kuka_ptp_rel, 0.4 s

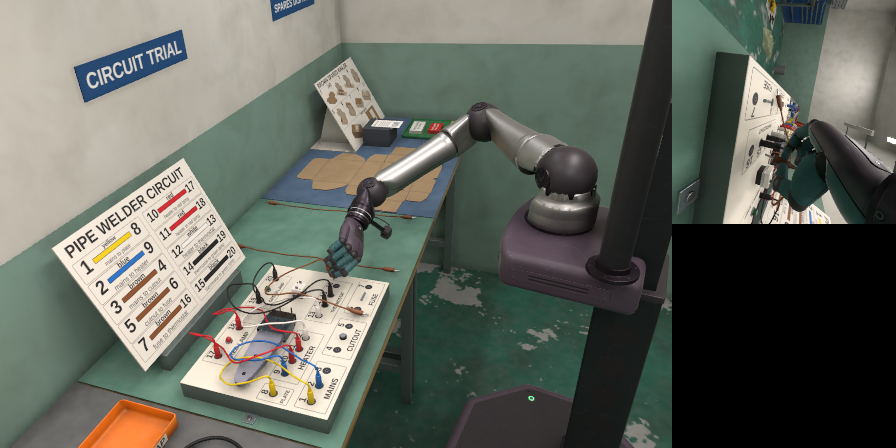R joints 45 90 71 100 -18 34 -155, 517 226 867, 53 65 -54, -74 67 6, 0, tips 18 35 107, 19 55 108, 7 44 65, -10 42 58, -22 41 53. Torso joints 686. Base. Camera -59 1083 1591, 46 -73 -50, -86 -50 -7

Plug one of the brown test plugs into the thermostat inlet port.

PTP_REL {A1 -0.09, A2 -0.15, A3 0.17, A4 0.40, A5 -1.36, A6 -0.67, A7 0.67}
SET_index({index_x -0.8, index_y 0.9, index_z 0.9})
SET_torso({t1 -6.2})
